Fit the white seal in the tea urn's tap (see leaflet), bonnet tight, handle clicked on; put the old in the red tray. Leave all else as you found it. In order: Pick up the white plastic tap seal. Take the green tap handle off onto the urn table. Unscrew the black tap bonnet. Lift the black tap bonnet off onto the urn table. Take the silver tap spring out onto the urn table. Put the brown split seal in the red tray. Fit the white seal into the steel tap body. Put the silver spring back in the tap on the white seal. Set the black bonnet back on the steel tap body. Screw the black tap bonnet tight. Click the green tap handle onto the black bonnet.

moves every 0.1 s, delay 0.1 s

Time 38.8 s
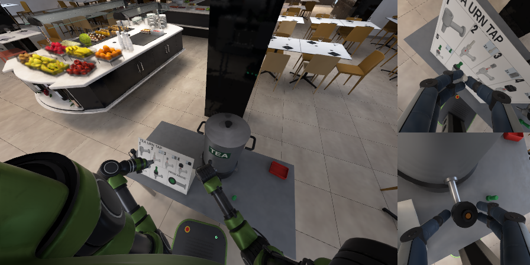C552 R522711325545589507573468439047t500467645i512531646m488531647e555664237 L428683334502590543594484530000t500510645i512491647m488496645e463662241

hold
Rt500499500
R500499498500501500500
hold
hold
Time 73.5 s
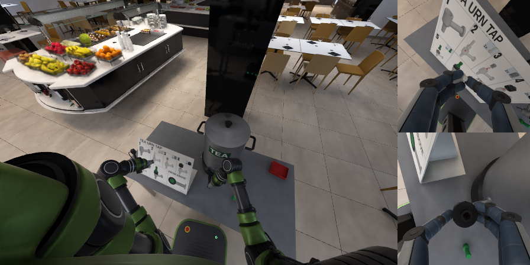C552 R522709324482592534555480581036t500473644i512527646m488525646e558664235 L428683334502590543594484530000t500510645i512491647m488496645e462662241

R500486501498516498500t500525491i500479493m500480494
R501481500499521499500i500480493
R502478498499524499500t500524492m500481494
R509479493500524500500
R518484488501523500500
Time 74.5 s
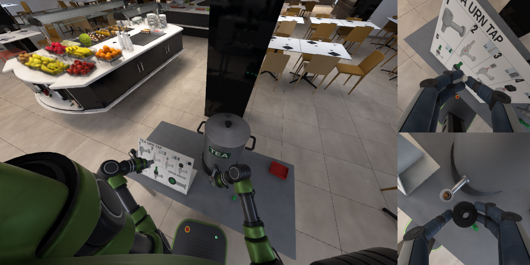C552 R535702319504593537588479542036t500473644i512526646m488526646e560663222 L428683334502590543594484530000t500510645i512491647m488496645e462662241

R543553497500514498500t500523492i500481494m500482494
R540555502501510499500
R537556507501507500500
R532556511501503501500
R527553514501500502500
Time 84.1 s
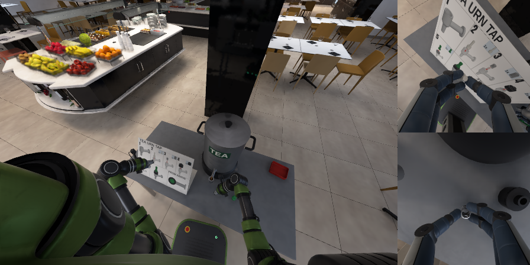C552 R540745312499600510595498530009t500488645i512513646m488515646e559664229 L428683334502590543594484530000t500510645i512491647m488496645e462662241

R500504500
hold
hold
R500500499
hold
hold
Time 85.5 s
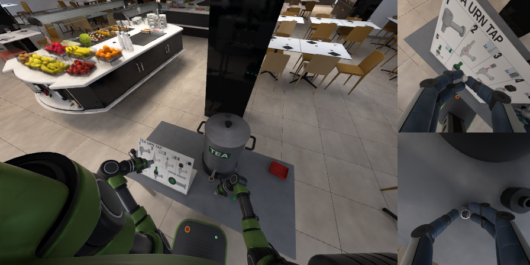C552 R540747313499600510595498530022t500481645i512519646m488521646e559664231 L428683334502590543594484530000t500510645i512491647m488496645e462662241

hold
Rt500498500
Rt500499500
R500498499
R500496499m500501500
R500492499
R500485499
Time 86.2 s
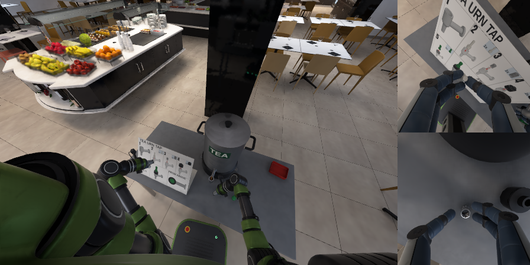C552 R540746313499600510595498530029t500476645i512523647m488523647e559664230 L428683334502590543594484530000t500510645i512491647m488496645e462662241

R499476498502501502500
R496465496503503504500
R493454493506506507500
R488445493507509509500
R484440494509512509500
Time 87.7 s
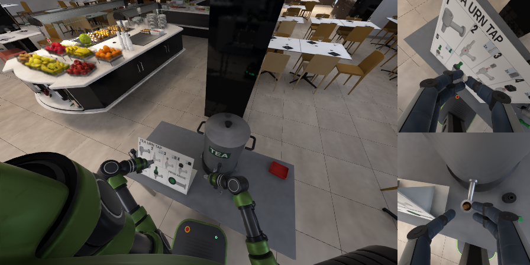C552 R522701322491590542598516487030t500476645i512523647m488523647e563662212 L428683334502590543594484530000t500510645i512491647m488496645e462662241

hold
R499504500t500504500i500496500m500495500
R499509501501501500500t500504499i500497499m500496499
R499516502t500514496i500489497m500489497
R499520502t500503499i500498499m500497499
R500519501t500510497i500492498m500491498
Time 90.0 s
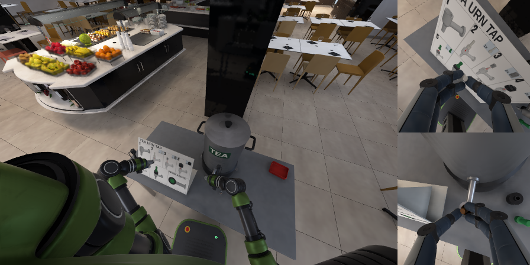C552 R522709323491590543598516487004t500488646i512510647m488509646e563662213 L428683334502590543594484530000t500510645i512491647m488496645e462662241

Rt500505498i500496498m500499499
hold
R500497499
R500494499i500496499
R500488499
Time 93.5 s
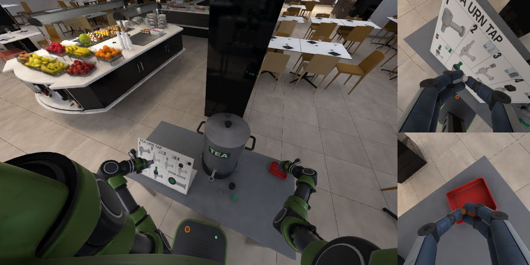C552 R651729350522590538562517423000t500491645i512510647m488504645e590654259 L428683334502590543594484530000t500510645i512491647m488496645e462662241

hold
hold
hold
hold
hold
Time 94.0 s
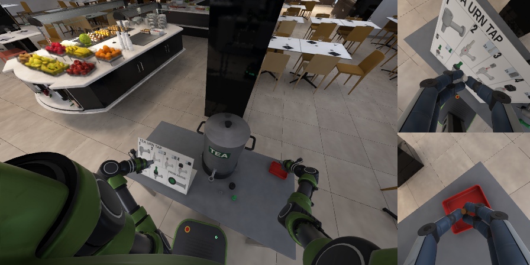C552 R655730351524590537560516422000t500491645i512510647m488504645e593651262 L428683334502590543594484530000t500510645i512491647m488496645e462662241

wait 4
R497506501
R496513502
R495520504
R495523504
R496519503
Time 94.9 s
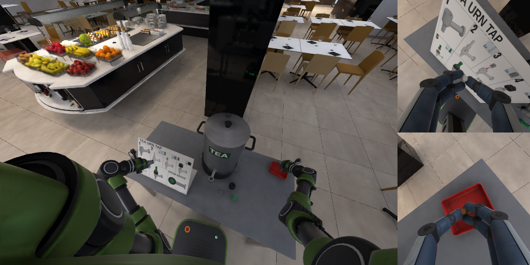C552 R655734352524590537560516422000t500491645i512510647m488504645e594650264 L428683334502590543594484530000t500510645i512491647m488496645e462662241

R498512501
R499505500
hold
hold
hold
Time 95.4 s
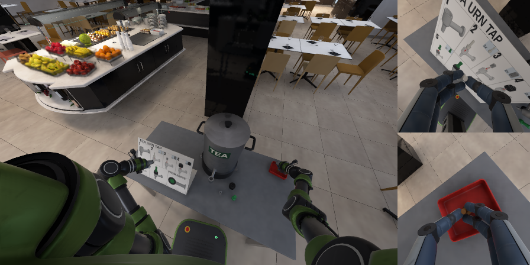C552 R654739353524590537560516422000t500491645i512510647m488504645e597647267 L428683334502590543594484530000t500510645i512491647m488496645e462662241

Rt500503499i500493497 L507497499
Rt500501500i500498499 L517494500499501500500
R499499499t500499500i500501500m500501500 L534489500497502501500
Rt500498500i500502500m500503500 L548485500496504502500
Rt500497500i500503500m500504500 L559482500496505502500
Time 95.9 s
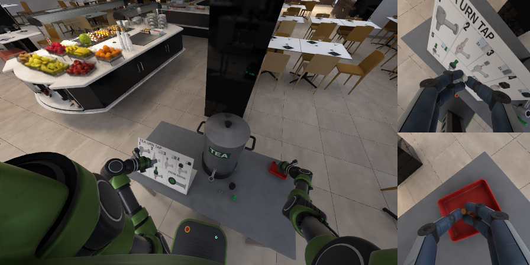C552 R654739353524590537560516422001t500490645i512511647m488504644e597647267 L435681334502591541595485529000t500510645i512491647m488496645e462662239

Rt500496500i500504500m500505501 L564482500497505501500
R499498499t500491500i500508500m500511502 L567488500499507499500
R499496499m500511502 L567497498501508498500
R499493499m500509501 L567507496504511497500
R499490499m500505500 L566514492505512496500
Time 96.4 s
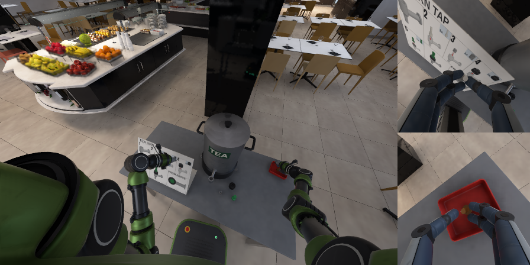C552 R654739353524590537560516422019t500481645i512519647m488515646e597647267 L463676334504592538597488520000t500510645i512491647m488496645e455661231

R499484499t500499500m500503500 L566518487505514497500
R499480499 L565520482505514499500
R499480499 L564521479504514501500
R499484499 L563522477503513501500
L563524477501510500500
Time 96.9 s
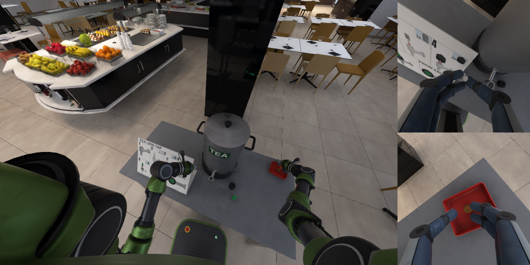C552 R654732353524590537560516422023t500480645i512520647m488519646e594650264 L491684329512590543599486500000t500510645i512491647m488496645e442659225

L562526478500505499500
R499498500 L559529479499498497500
L554529481498493496500
L543525484498492496500
L531518488499494496500
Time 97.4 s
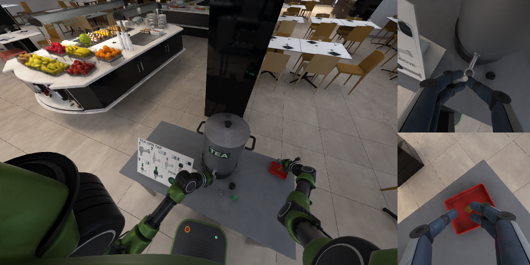C552 R654731353524590537560516422023t500480645i512520647m488519646e593651263 L516695320514590542599485500000t500510645i512491647m488496645e431659234

L518510493
hold
hold
hold
hold
hold
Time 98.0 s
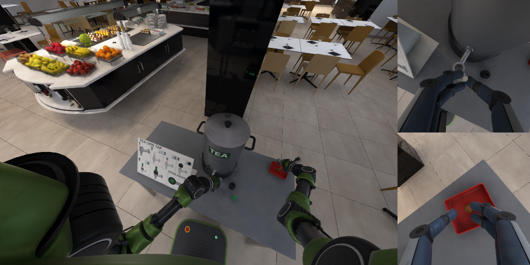C552 R654731353524590537560516422023t500480645i512520647m488519646e593651263 L523699318515590542598482504000t500510645i512491647m488496645e431660239

hold
L498500499
hold
L498499499
L498499499
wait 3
L498500508
L498502515499499499500
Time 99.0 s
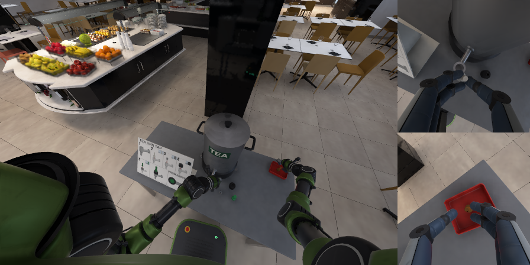C552 R654731353524590537560516422023t500480645i512520647m488519646e593651263 L522699318515590542598482504000t500510645i512491647m488496645e430660238

L498504516
L498507512
L498510506
L498513502
L499516499
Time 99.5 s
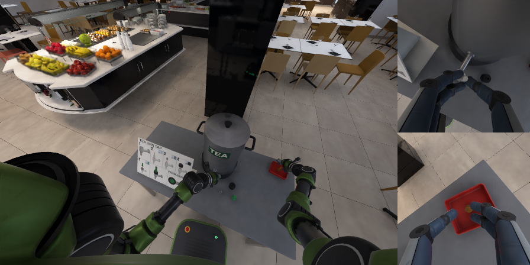C552 R654731353524590537560516422023t500480645i512520647m488519646e592651263 L522701323515590541598481505000t500510645i512491647m488496645e434661239

L499518499
L499516499
L499513499
L499508499
hold
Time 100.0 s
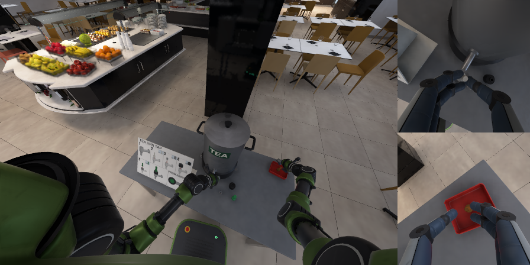C552 R654731353524590537560516422023t500480645i512520647m488519646e593651263 L522708323515590541598481505000t500510645i512491647m488496645e434661239

hold
hold
R493497497499498500500t500496500i500504499m500504500 Lt500498499i500507497
R484494494498496499500t500494500i500506499m500506500 L499498499t500499500i500502499
R470490488497491498500i500505500 Lt500501500i500499500m500499500
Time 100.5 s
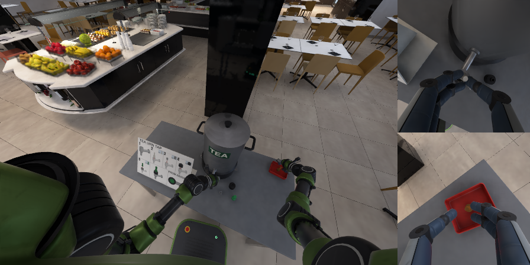C552 R653731352523590537561516422026t500478645i512521647m488521646e592651263 L522709323515590541598481505000t500511645i512491647m488496645e434661239

R457486483496487497500 L498496499t500502500i500498500m500497500
R446483479495484496500 L498494499t500503500i500497500m500496500
R439482476494482496500 L498490500t500504500i500496500m500495500
R436484475494481497500 L495483501t500512500i500488500m500485501
R435486475494480499500 L490477502t500520500i500481500m500477502
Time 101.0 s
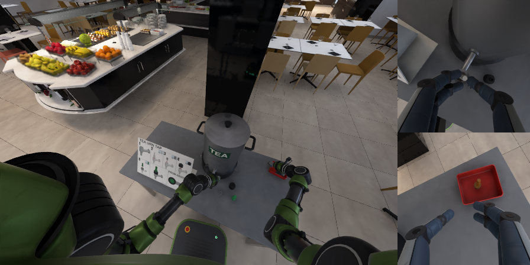C552 R633725345521591535576508436034t500474645i512525647m488525646e579659253 L522707323515590541598481505008t500515645i512487647m488492645e434661239

R434491475494480500500 L479471504t500516501i500483500m500478502
R433494475494479501500 L467468506t500510500
R432498475494479502500 L454467509m500493500
R433500476493479502500 L445467511
R433503476493480501500 L440467512
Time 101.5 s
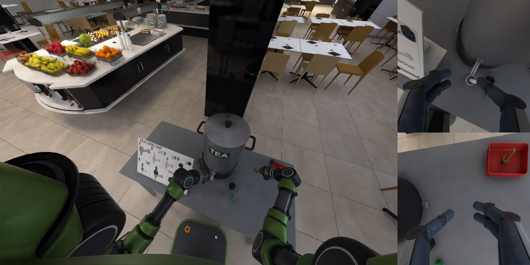C552 R605722335511594532592503460034t500474645i512525647m488525646e566663241 L510695326515590541598481504046t500533645i512469647m488469647e434660233

R433506476493480500500 L438467512
R433509476493479500500 L438468513
R434511476493479500500 L437468513
R435514476493479500500 L437468513
R436517476493479499500 L438468513500500501500
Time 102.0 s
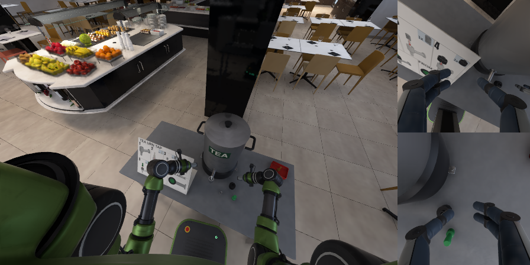C552 R576725325503597524599500489034t500474645i512525647m488525646e559664232 L484681332516590541598481504047t500533645i512468647m488468647e446659226

R436521477494480500500 L441470513
R438524477495480500500 L446473512
R442525478496481501500 L458479509
R447523480497482501500 L470485506
R458519484498486501500 L483491502
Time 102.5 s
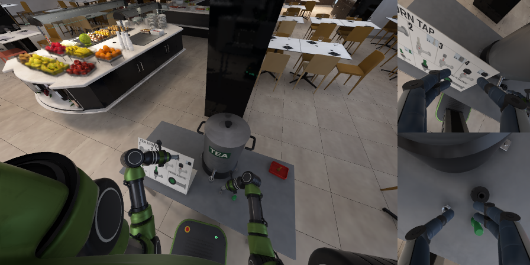C552 R550735315498599516598499519034t500474645i512525647m488525646e558664225 L462669337516590541598481504047t500533645i512468647m488468647e455662238

R471513488498490501500 L492496500
R484507493
hold
hold
hold
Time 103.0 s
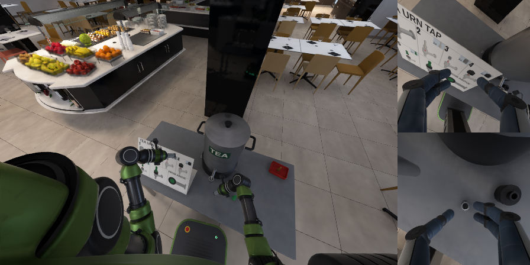C552 R540739312496599513595500530034t500474645i512525647m488525646e559664225 L459668337515590541598481504047t500533645i512468647m488468647e455663242

hold
hold
hold
L501499499
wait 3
R499503500t500504500i500495500m500496500
R499508501t500504499i500496499m500497500
R499515502t500514496i500489497m500490498
R500519502t500503499i500497499m500498499
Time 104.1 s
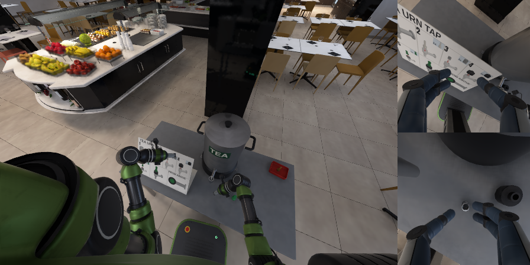C552 R540740312496599513596500530029t500476645i512523647m488523646e559664226 L459668338515590541598481504047t500533645i512468647m488468647e455663242

R500517501t500510497i500491498m500492498
R500512500t500495502i500503501m500502501
hold
Ri500505502 L501499498
Rm500502501
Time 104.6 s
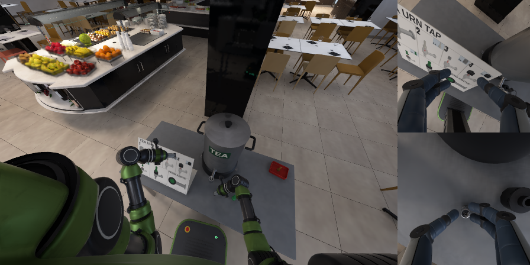C552 R540746313496599513596500530020t500481644i512518646m488519646e559664228 L459668337515590541598481504047t500533645i512468647m488468647e455663242

hold
hold
hold
Rt500504501i500494500m500495500
hold
Rt500505500i500494500m500495500
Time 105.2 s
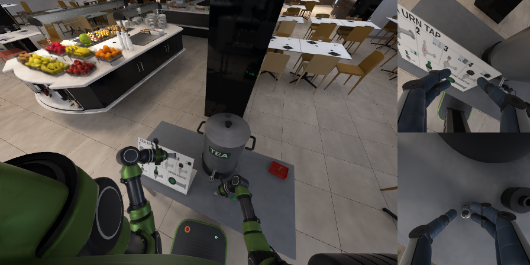C552 R540747313496599513596500530022t500480646i512519647m488519647e559664228 L459668337515590541598481504047t500533645i512468647m488468647e455663241

Rt500506500i500494500m500495500
Rt500506500i500494500m500495500
Rt500505500i500494500m500495500
Rt500502499i500498499m500499499
Rt500505498i500496498m500497499
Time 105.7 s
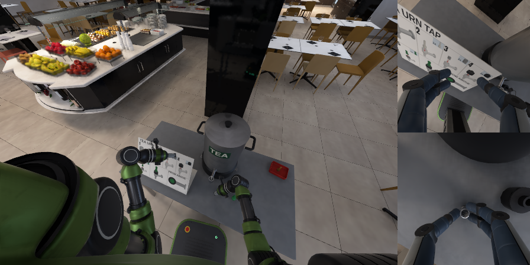C552 R540746313496599513596500530011t500485646i512513648m488513647e559664229 L459668337515590541598481504047t500533645i512468647m488468647e455663242

Rt500508496i500494497m500495498
Rt500510496i500492497m500493498
R500498499t500509496
R500495499i500492497
R499489500m500493497
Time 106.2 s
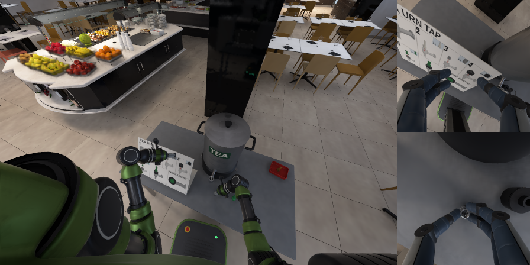C552 R540746313496599513596500530009t500487645i512512647m488513647e559664228 L459668337515590541598481504047t500533645i512468647m488468647e455663241

R498480500t500508497
R496467501
R493454502
R490444503500500499500
R487437503
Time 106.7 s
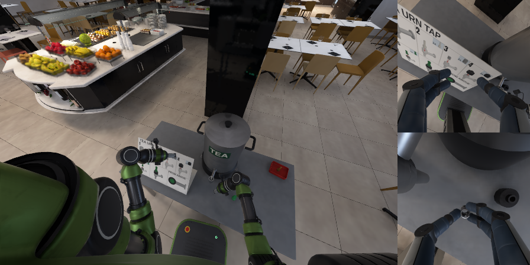C552 R538734313496599514596500530008t500487645i512512647m488512646e559664226 L459668337515590541598481504047t500533645i512468647m488468647e455663241

R484434504500500498500
R480433506499500497500
R477438508
R474446511498500497500
R475459511497500499500
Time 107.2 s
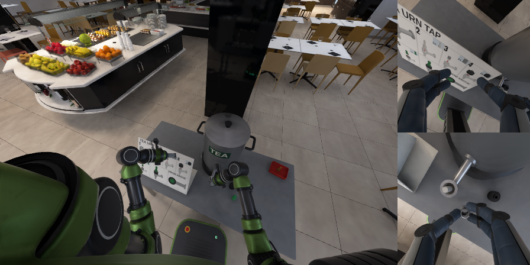C552 R531707316500599513595497530008t500487645i512512647m488512646e559664229 L459668337515590541598481504047t500533645i512468647m488468647e455663242

R478473511
R485485507
hold
R497497500500500501500
hold
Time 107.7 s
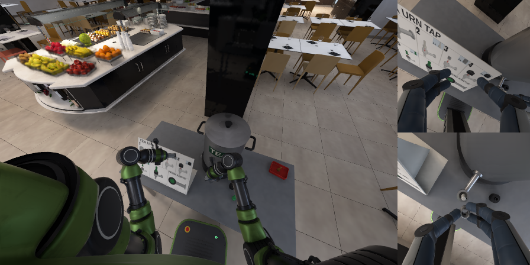C552 R523698320500599510595497530008t500487645i512512647m488512646e557664237 L459668337515590541598481504047t500533645i512468647m488468647e455663241

hold
R501500499i500491496
hold
hold
R501500499
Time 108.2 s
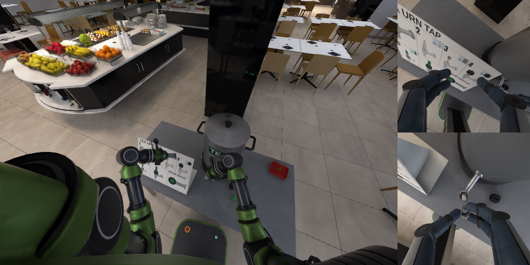C552 R523698320500599510595497530008t500487645i512512647m488512646e557664237 L459668337515590541598481504047t500533645i512468647m488468647e455663241

hold
R501500498
R501500498
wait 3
R499500504501500499500
R497501509
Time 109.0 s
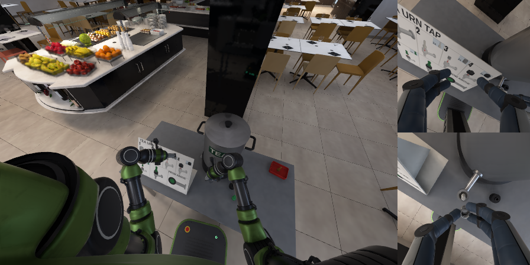C552 R524698320500599510595497530008t500487645i512512647m488512646e557664237 L459668337515590541598481504047t500533645i512468647m488468647e455663241

R496503513502500499500
R496506512
R497509508
R498512503
R499515500
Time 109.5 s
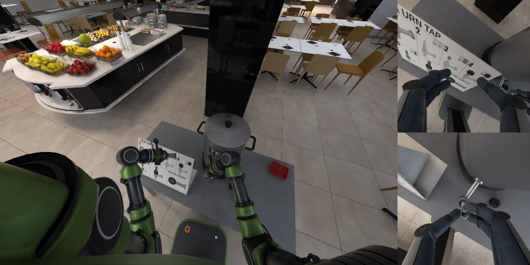C552 R522700324501599512595496530008t500487645i512512647m488512646e557663240 L459668337515590541598481504047t500533645i512468647m488468647e455663241

R500517499
R500518499
R501518499
R500515499501500500500
R500511499
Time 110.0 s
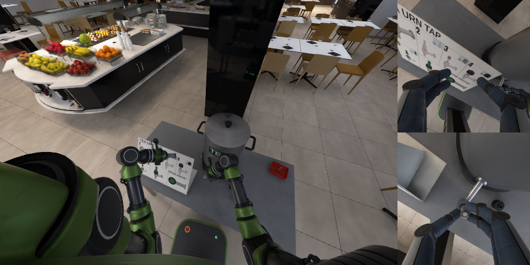C552 R522708325501599512595496530008t500487645i512512647m488512646e557663240 L459668337515590541598481504047t500533645i512468647m488468647e455663241

R500506499
hold
hold
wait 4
R499499499
hold
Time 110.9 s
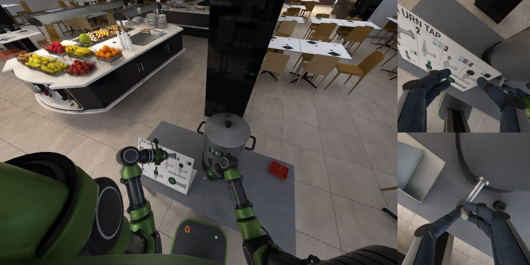C552 R522710325501599513595495530008t500487645i512512647m488512646e557663239 L459668337515590541598481504047t500533645i512468647m488468647e455663241

hold
hold
Rt500506498i500493498m500495498
Rt500502499i500498499m500498499
Rt500499500i500501500m500501500
Rt500498500i500502500m500502500
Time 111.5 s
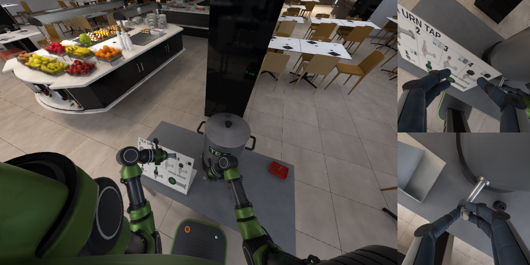C552 R522710325501599513595495530010t500486645i512513647m488513646e557663239 L459668337515590541598481504047t500533645i512468647m488468647e455663241

Rt500497500i500503500m500503500
Rt500496500i500504500m500504500
Rt500488500i500513500m500512500
Rt500481500i500520500m500519500
Rt500480500i500521500m500521500
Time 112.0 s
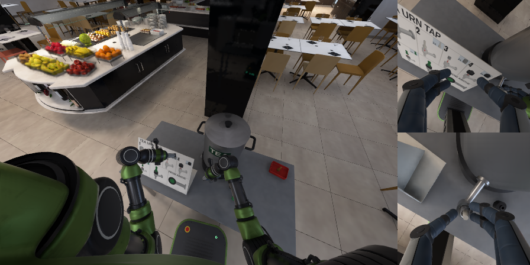C552 R522710325501599513595495530026t500477646i512521647m488521647e557664239 L459668337515590541598481504047t500533645i512468647m488468647e455663241

Rt500486500
hold
hold
R501499499
R501498499
R500497499
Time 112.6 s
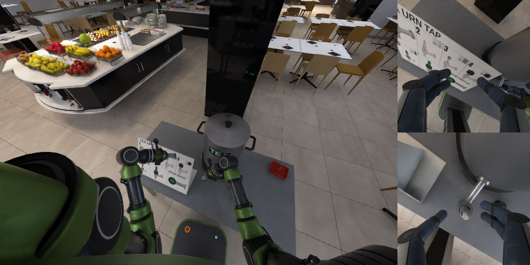C552 R522710325501599513595495530061t500460646i512539647m488539647e557663239 L459668337515590541598481504047t500533645i512468647m488468647e455663241

R500494499
R501490499
R504483496501500500500
R510479491503500499500
R520481484506501497500
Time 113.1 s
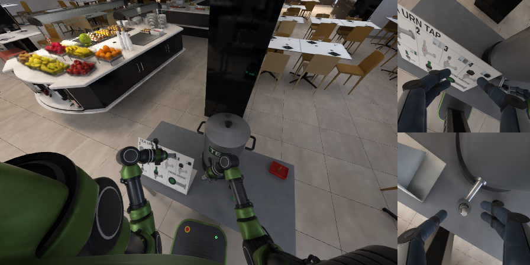C552 R523706324501599513595495530061t500460646i512539647m488539647e557663239 L459668337515590541598481504047t500533645i512468647m488468647e455663241

R531488478508503496500
R540504478509505495500
R545520482509506494500
R545537490508504495500
R544548498508502496500
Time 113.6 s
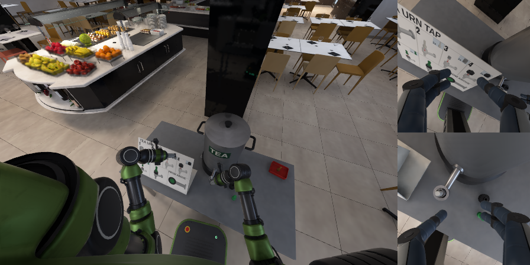C552 R537706317508597525596486523061t500460646i512539647m488539647e559664225 L459668337515590541598481504047t500533645i512468647m488468647e455663242

R542554504507499498500
R542555508507497499500
R540552510507496499500
R537547510506495499500
R529537508505496499500
